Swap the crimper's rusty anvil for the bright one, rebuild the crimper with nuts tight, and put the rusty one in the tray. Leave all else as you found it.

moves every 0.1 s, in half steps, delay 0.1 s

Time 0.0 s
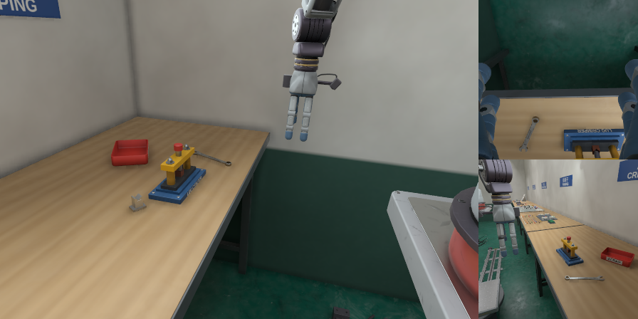C524 R542560446500600500475500403126t518426647i518574647m482574647r482426647e551433377

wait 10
B500496500
B500485500
B500469500
B500454500
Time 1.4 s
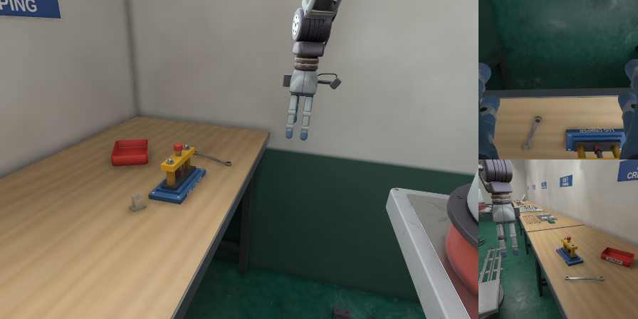C524 R543560449500600500475500403126t518426647i518574647m482574647r482426647e552433379

B500443500
B500438500
B500436500
B499440500
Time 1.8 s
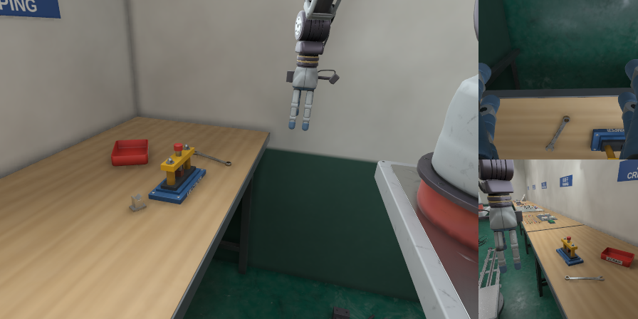C524 R548560471500600500475500403126t518426647i518574647m482574647r482426647e557433399

B499447500
B500459500
B501474500
B500489500
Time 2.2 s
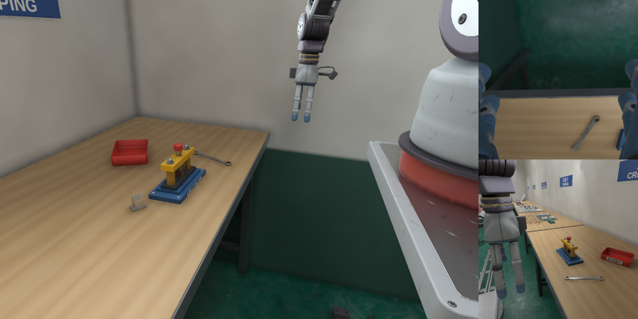C524 R553560491500600500475500403126t518426647i518574647m482574647r482426647e562433421

hold
hold
hold
hold
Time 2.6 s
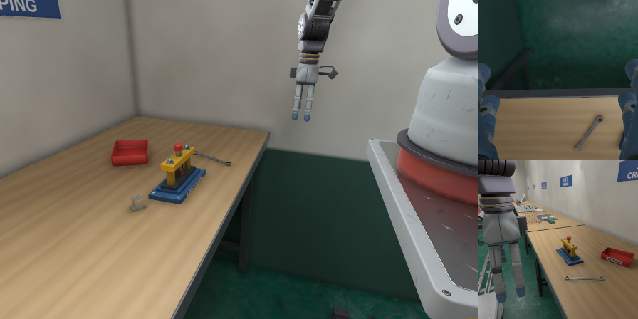C524 R554560492500600500475500403126t518426647i518574647m482574647r482426647e563433423

hold
R478500484500522500500t500502500i500498500m500498500r500502500
R454500467500546500500t500505500i500495500m500495500r500505500
R431498450500574500500t500509500i500492500m500492500r500509500
R423498443500592500500t500510500i500490500m500490500r500510500
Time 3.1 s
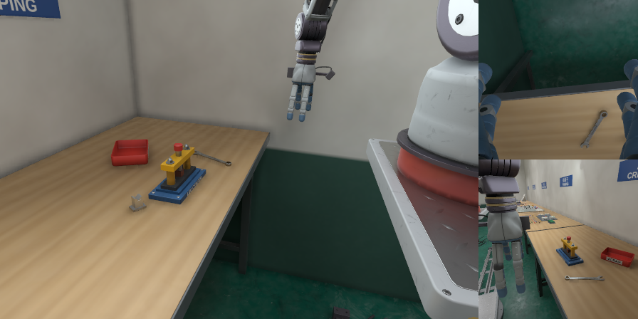C524 R549560489500600500461500408126t518428647i518571647m482571647r482429647e560431422

R417498438500606500500t500510500i500489500m500489500r500511500
R419500441500610500500t500508500i500489500m500489500r500511500
R423500443500610500500t500506500i500489500m500489500r500511500
R427498445498610501500t500505500i500489500m500489500r500511500
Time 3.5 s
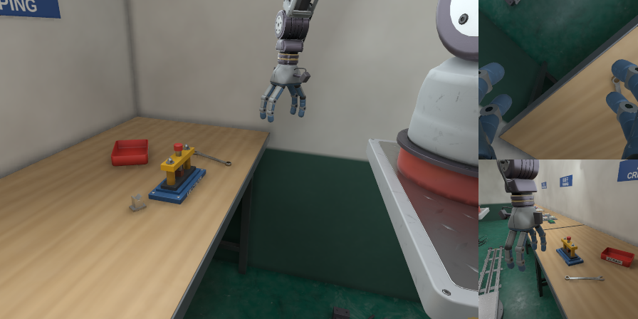C524 R534560477500600501412500453102t518441647i518559647m482559647r482441647e551426417

R430498448498610501500t500505500i500489500m500489500r500511500
R432498451500610500500t500507500i500489496m500489496r500511496
R432500451500610500500t500508500i500489492m500489492r500511492
R435500452501610502500t500509500i500489488m500489488r500511488
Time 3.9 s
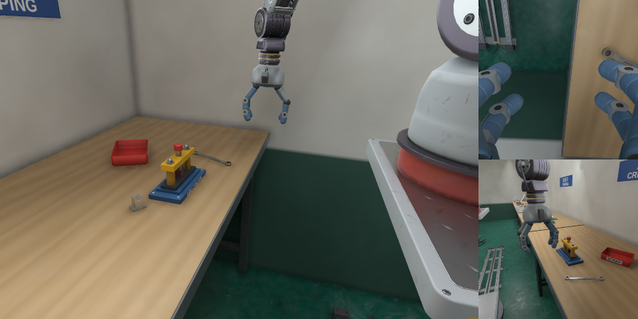C524 R520559467500600500404500527082t518447647i518546646m482546646r482455646e542423411

R435500452501610502500t500509496i500490487m500490487r500510487
R435498452500610500500t500509493i500490491m500490491r500510491
R435498452498610501500t500508489i500490495m500490495r500510495
R436498453498612501500t500509487i500490498m500490498r500510498
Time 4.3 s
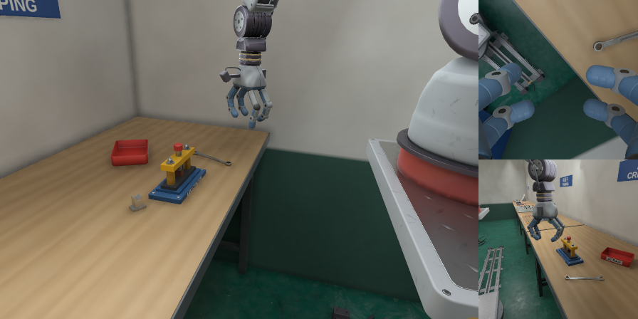C524 R506559457500600501449500586057t518459644i518531632m482531632r482469632e534422406

R436500453500612500500t500509490i500490499m500490499r500510499
R435500452500610500500t500509495i500495500m500495500r500505500
R434498450501610502500t500507498i500495500m500495500r500505500
R434498450501610502500t500506500i500496500m500496500r500504500
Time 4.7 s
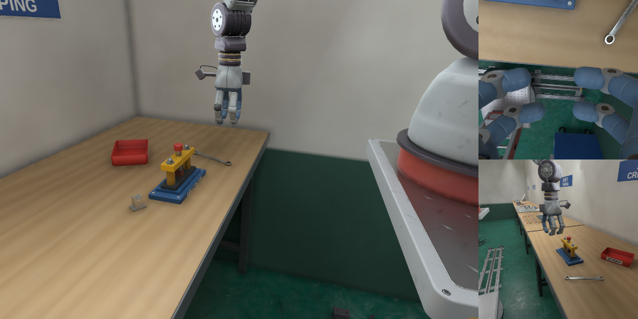C524 R493559447500600500523500597035t518470631i518521630m482521630r482479630e527421401

R431500450500610500500t500505500r500503500
R428500447500610500500t500507500
R424498445500610500500t500506500
R423498443500610500500t500505500
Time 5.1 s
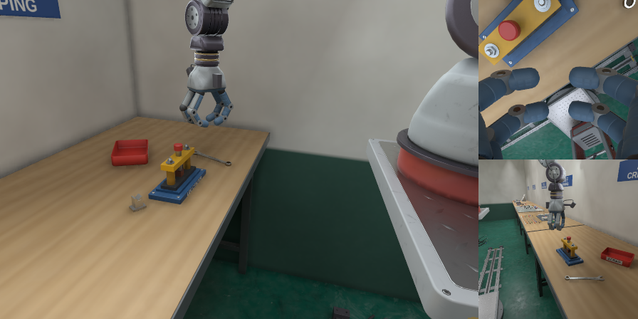C524 R480559437500600500584500555024t518477631i518517630m482517630r482483631e519421394

R419502441500608500500t500501499i500497499m500497499r500503499
R419506441501604502500t500502498i500494497m500494497r500507497
R435518452501584502500t500500499i500499500m500499500r500501500
R458530469500562500500t500501501i500502501m500502501r500498501
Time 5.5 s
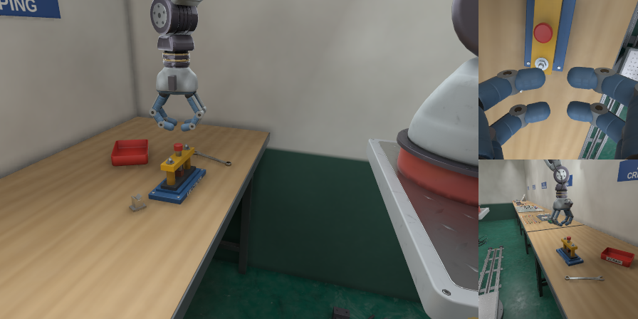C524 R464559425500600500599500484017t518482630i518515630m482515630r482485630e510423387

R479524486498534501500
hold
hold
R501500502500500500500
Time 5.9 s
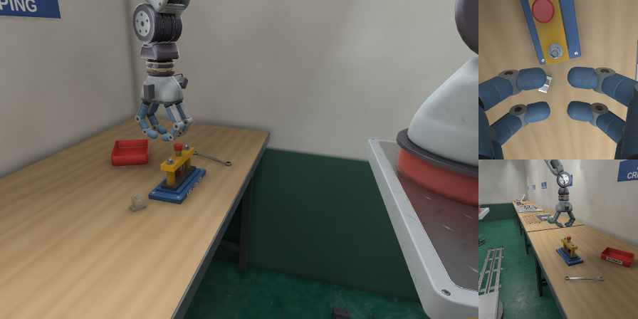C524 R458563421500600500590500457018t518483631i518516630m482516630r482484631e505426386

hold
hold
R498522501
R495544504
R495566504
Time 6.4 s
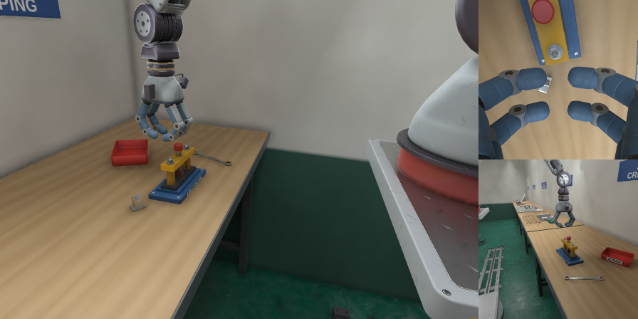C524 R458564421500600500590500457018t518483631i518517630m482517630r482483631e505427386

R497568502
R498562501
R500546500
R500528500
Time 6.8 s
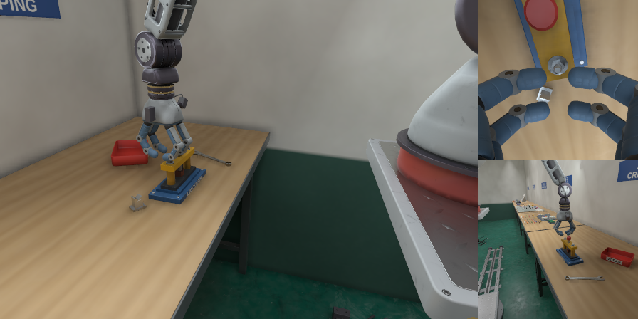C524 R457577422500600500590499457018t518483631i518517630m482517630r482483631e500437390

R500518500
hold
hold
R500500500
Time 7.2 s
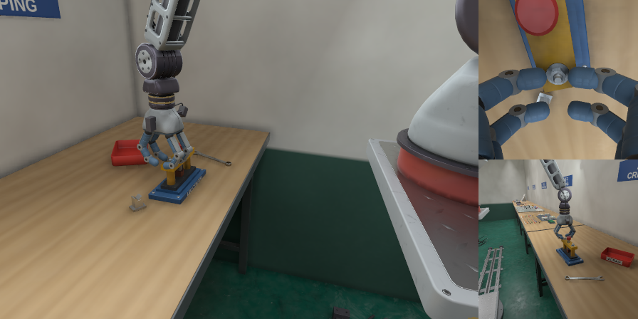C524 R457582422500600500590500457018t518483631i518517630m482517630r482483631e499440391

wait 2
Rt500504500i500497500m500497500r500504500
R500498500t500506500i500495500m500495500r500505500
Rr500505500
R500498500500498500500t500504500i500495500m500495500r500505500
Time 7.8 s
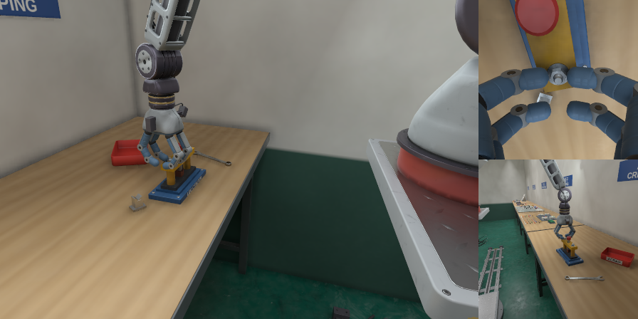C524 R457581422500600500590500457013t518486631i518515631m482515631r482486631e499440391

R500502500t500498499i500501500m500495500r500505500
R502502499500496500500t500498499m500495500r500505500
R502504499500496500500i500501499m500495500r500505500
R500502500500496500500t500501500i500499500m500498500r500502500
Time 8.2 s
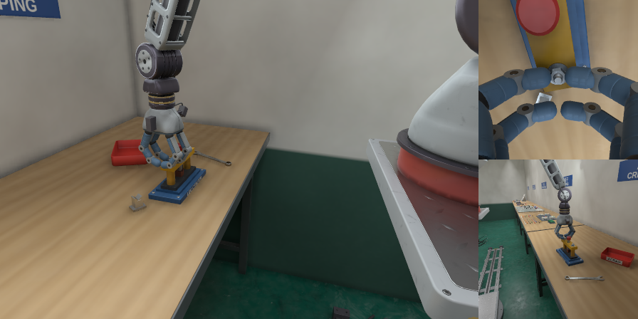C524 R457581422500600500591500458012t518486631i518514631m482509631r482491631e499439391

R500502500500496500500t500507497i500490495m500493495r500508495
R500500500500492500500t500512493i500482489m500485488r500515488
R504500499500472500500t500515490i500477484m500480484r500520483
R509500498500448500500i500478485m500481486r500519485
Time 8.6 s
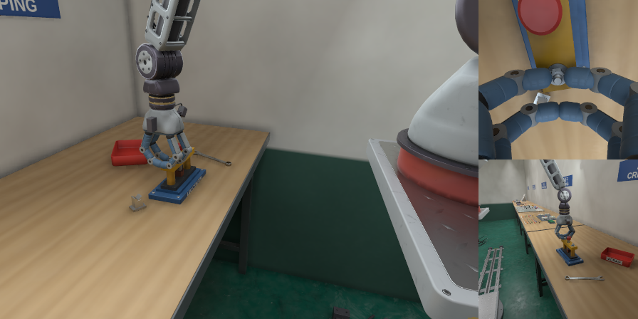C524 R457582422500600500592500461009t518488630i518513630m482506629r482495629e499440391

R510500497500434500500t500515490i500477485m500481487r500519486
R510500500500436500500
R507500499500458500500
hold
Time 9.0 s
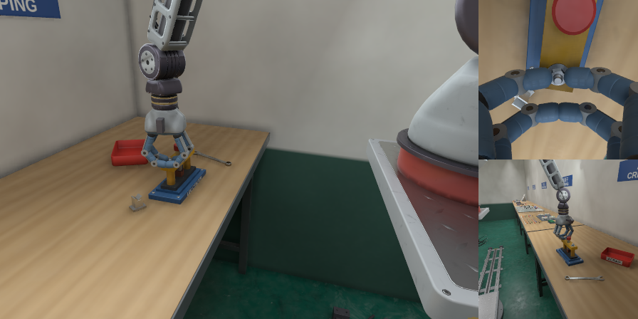C524 R459582421500600500600500499009t519488630i518513630m482505628r482495629e499439391

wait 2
R500500500t500508495i500487493m500490494r500511494
R500498500t500500499i500499500m500499500r500501500
Rt500499500i500501500m500501500r500499500
R499496498t500499500
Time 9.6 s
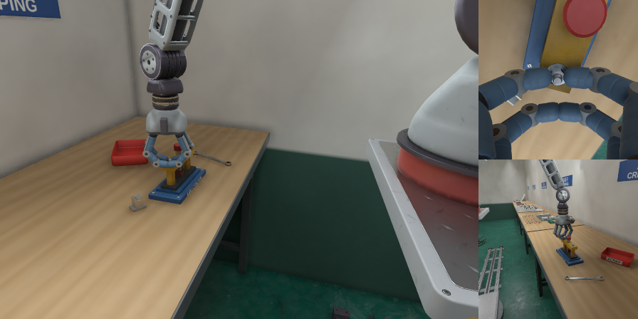C524 R459582421500600500600500507009t519487631i518513631m482506629r482495629e500438391

R500498490t500499500i500501500
R499498483t500498500i500502500m500501499r500499499
R492500481t500495500i500505500m500504500r500496500
R481500489t500497500i500503500m500507501r500492501
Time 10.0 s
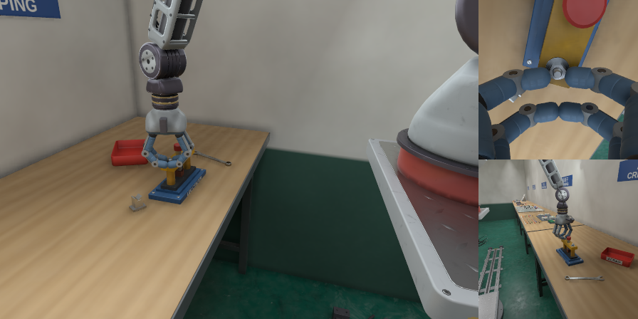C524 R459581420500600500600500507012t519486630i518514631m482507629r482493629e500438390

R482502519t500499500i500501500m500507502
R493500546m500506501
R515498552t500501500m500503501
R533502530i500494499r500498500
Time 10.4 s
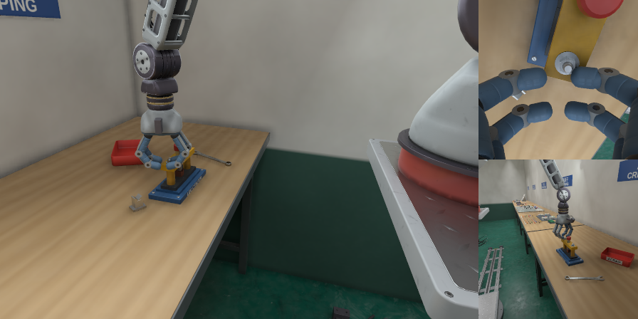C524 R457581421500600500600500507022t519483630i518521632m482514630r482486630e499439390

R534502479i500497499
R513500452m500501500
R483500452
R471502472t499504498
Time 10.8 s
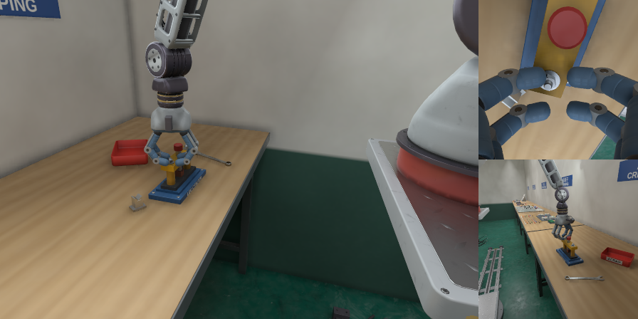C524 R461581422499600501600501506020t519480632i518516631m482515630r482484630e501437391

R467500523i500501500
R487500548t500501500
R512498551
R532502526i500495499
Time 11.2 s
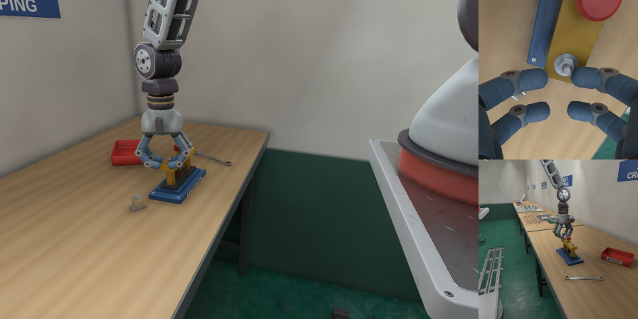C524 R457581421500600500600500507021t518484630i518520631m482516630r482484630e499439390

R533498477
R513500452i500499500
R486500453
R471504472
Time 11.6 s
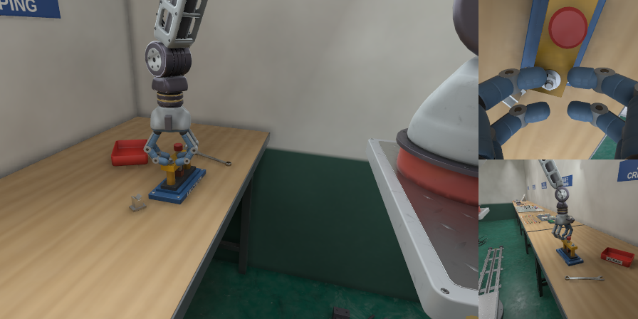C524 R461580422499600501600501506019t519481632i518516631m482516630r482484630e501437391

R466500521
R487500548
R512498551
R532502526i500495499
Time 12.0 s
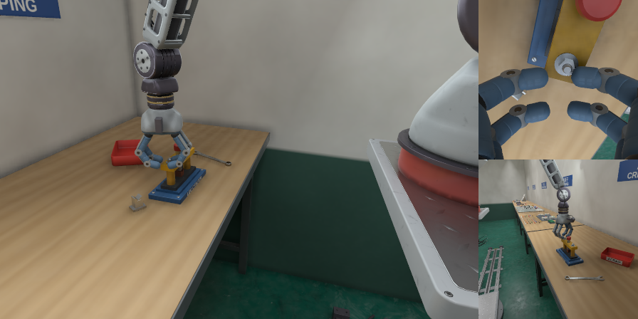C524 R457581421500600500600500507020t519484631i518520632m482516630r482484630e499439390

R533498477
R513498452
R485500451
R471504472
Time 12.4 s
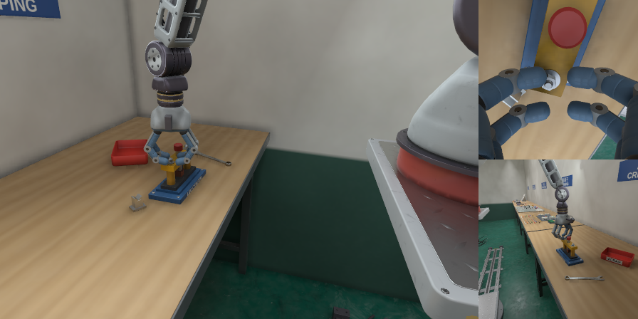C524 R461580422499600501600501506019t519481632i518516631m482516630r482484630e501437391

R467502523
R487500548
R512498551i500499500
R532500526
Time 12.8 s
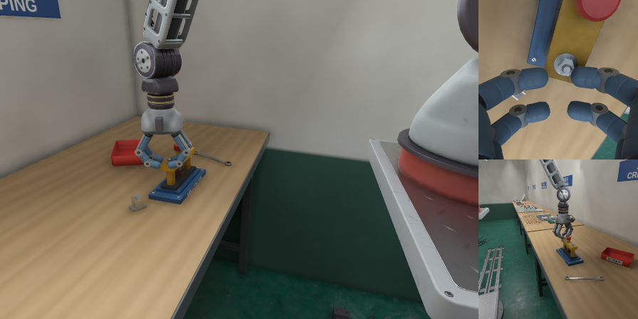C524 R457580421500600500600500507020t519484631i518520632m482516630r482484630e499439390

R533498477
R513498452
R485502451
R469504471
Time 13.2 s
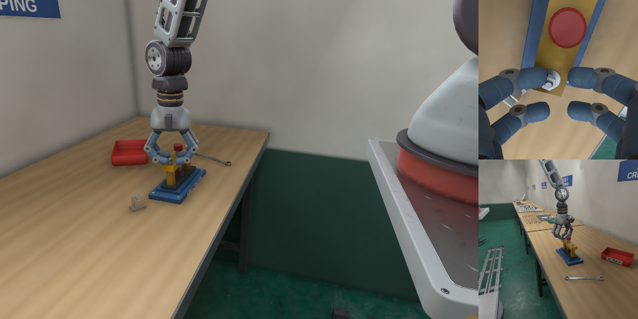C524 R461580422499600501600501506020t519481632i518516631m482516630r482484630e501436391

R467502523
R486498551
R512498551
R532500526
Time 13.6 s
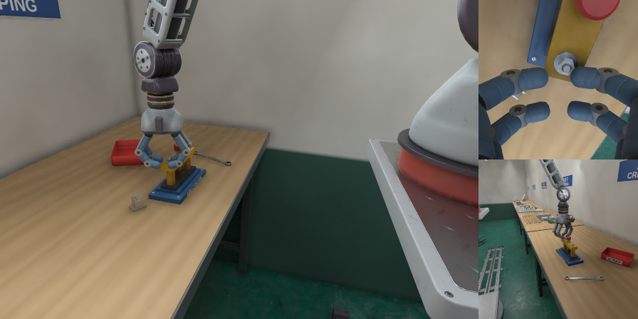C524 R457580421500600500600500507020t519484631i518520631m482516630r482484630e499439390

R534500476
R513498452
R485502451
R471504469
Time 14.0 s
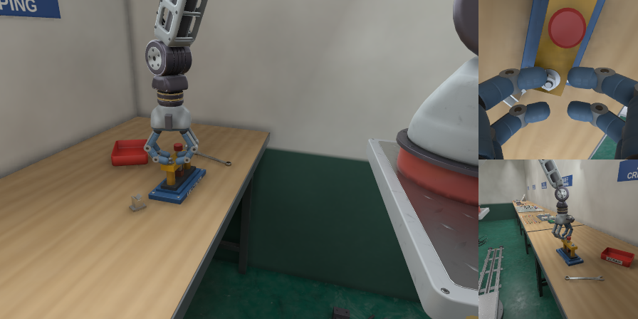C524 R461580422499600501600501506020t519481632i518516631m482516630r482484630e501436391

R467502523
R485498549
R512498551
R532500526
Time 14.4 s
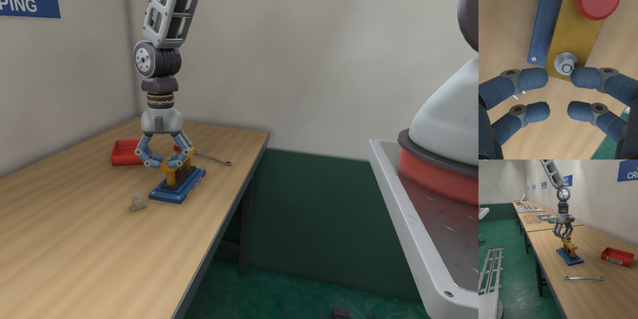C524 R457580421500600500600500507020t519484631i518520632m482516630r482484630e499438390

R534500476
R513498452
R487502454
R474504472
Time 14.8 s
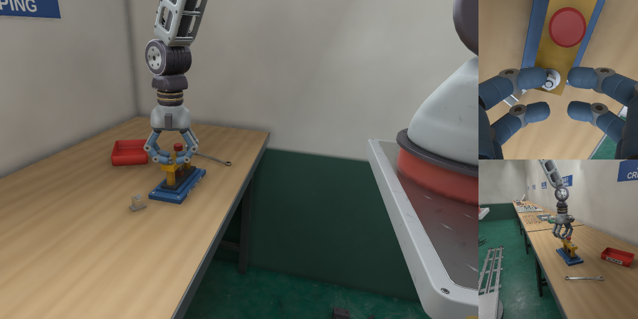C524 R461580422499600501600501506020t519481632i518516631m482516630r482484630e501436391

R472502522
R487500545
R511498544
R526500518
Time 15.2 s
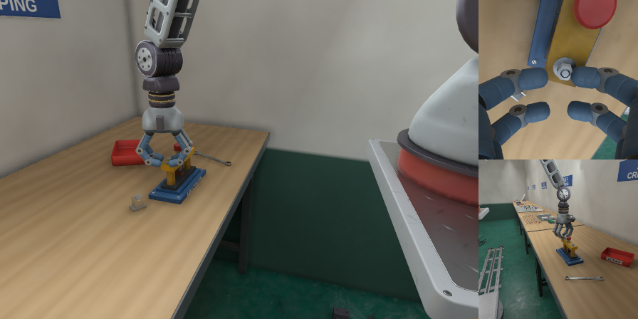C524 R458580422500600500600500507019t519484631i518519631m482516630r482484630e499438391

R528498478
R511500456
R497502460
R491504485
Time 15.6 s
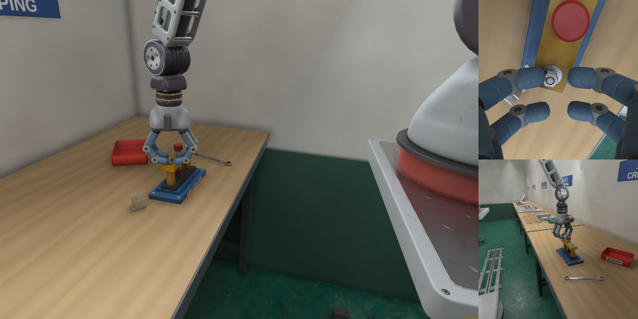C524 R461580421499600500600501507019t519481632i518516631m482516630r482484630e501436391

R487504513
R492504519
R498504514
hold
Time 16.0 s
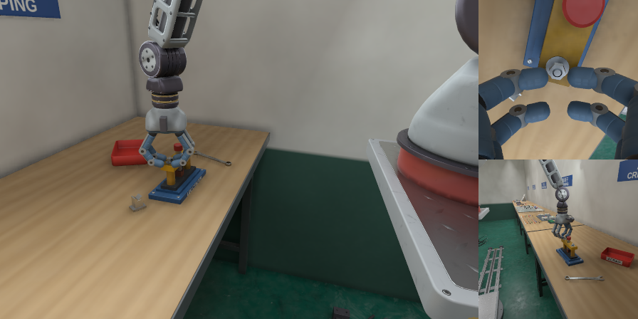C524 R460580421500600500600500507016t519484631i518516631m482516630r482484630e500437390

hold
hold
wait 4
R506500501500462500500
R510502503500428500500
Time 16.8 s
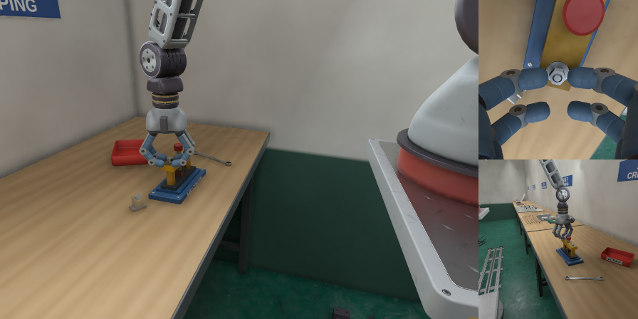C524 R460581421500600500600500508016t519484631i518516631m482516630r482484630e500438391

R510502503500440500500
R503502500500474500500
R500500500
hold
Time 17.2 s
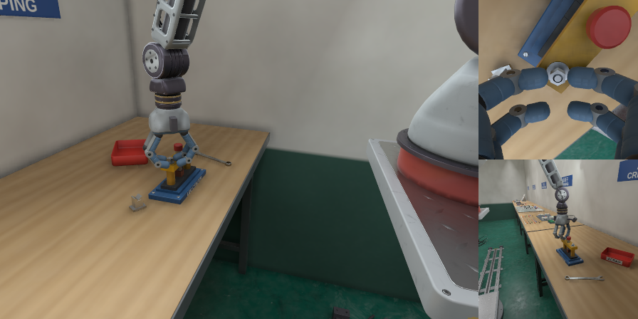C524 R461581422500600500591500541016t519484631i518516631m482516630r482484630e500438391

hold
Rt500503500i500497500m500497500r500503500
R500502500t500505500i500495500m500495500r500505500
hold
Rt500501500i500499500m500498500r500502500
Rt500500499i500497498m500498499r500501499
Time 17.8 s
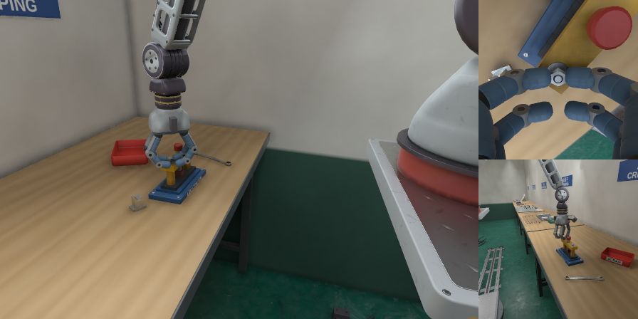C524 R461581422500600500591500541010t519488631i518513631m482513630r482487630e500438391

R500500500t500502497i500494496m500496497r500504497
R500490500t500504497i500492495m500494496r500506496
R500476500
R500454500t500505498i500491497m500496499r500504499
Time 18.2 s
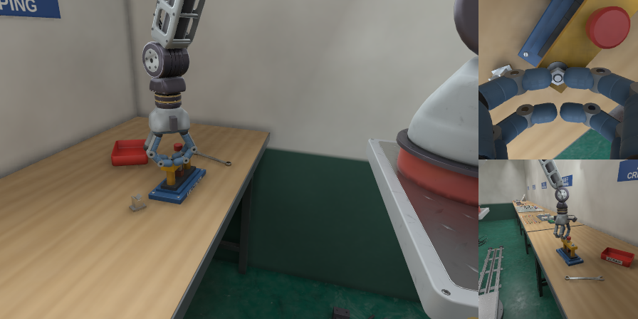C524 R461580422500600500591500541008t519488629i518512630m482508627r482492627e501437391

R501446494t500505498i500492497m500497499
R500464477m500497499r500503499
R498496458t500498502i500505503m500503503r500497503
R497512464
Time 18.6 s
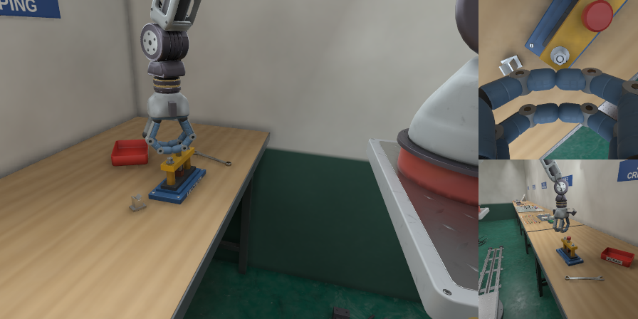C524 R461572419500600500591500541000t519492628i518505627m482506627r482493627e503431388

Rt500498502i500504503
hold
Rt500499501i500501501m500502501r500498501
Rt500496500i500505500m500505500r500495500
Rt500494500i500506500m500507500r500494500
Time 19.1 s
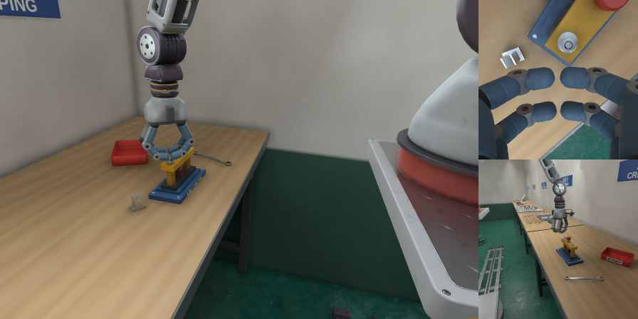C524 R461573416500600500591500541005t519489631i518510630m482510630r482490630e502431386

Rr500495500
R500498500m500503500
hold
R500500500500502500500
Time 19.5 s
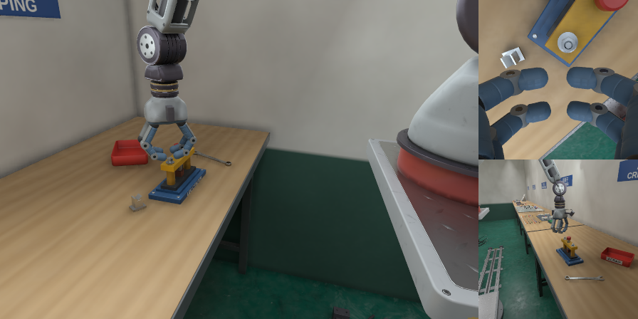C524 R461573416500600500591500541016t519484630i518515630m482516630r482484630e502430386

R498510507500514500500
R496524518500532500500
R496530524500540500500
R496530524500540500500
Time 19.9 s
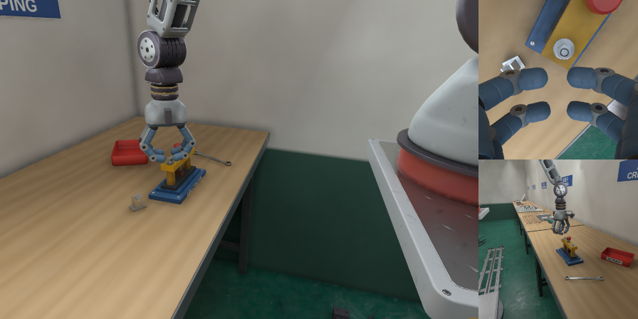C524 R460576418500600500596500527016t519484630i518516630m482516630r482484631e501432387

R496522518500532500500
R497516512500522500500
R499508506500512500500
hold
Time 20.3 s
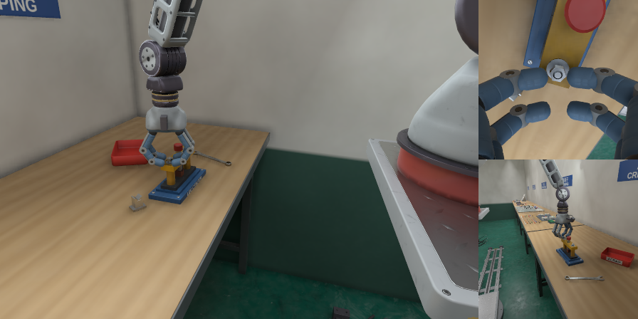C524 R459580421500600500600500508016t519484630i518516630m482516630r482484631e500437390

hold
hold
R500498490
R501496482
R508496481
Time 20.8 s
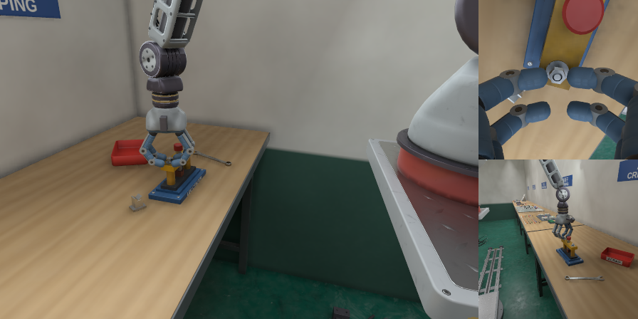C524 R460580421500600500600500507016t519484630i518516630m482516630r482484631e500437390

R517500492
R514500522
R502500544
R489500541
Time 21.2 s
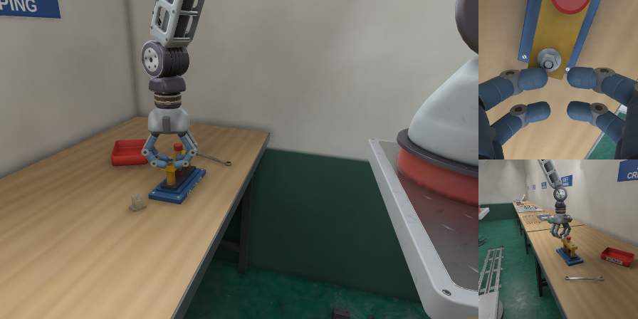C524 R462580419500600500600500507017t518482631i518516630m482516630r482484631e501436390

R485504514t500503499
R487506487
R495508481
R501506484
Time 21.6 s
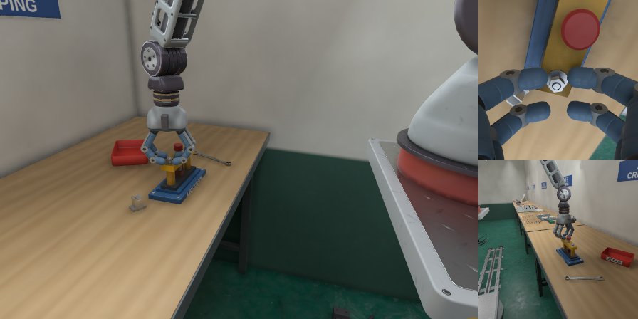C524 R459580423500600500600500507016t518484630i518516630m482516630r482484631e500438392

hold
hold
hold
R500496490
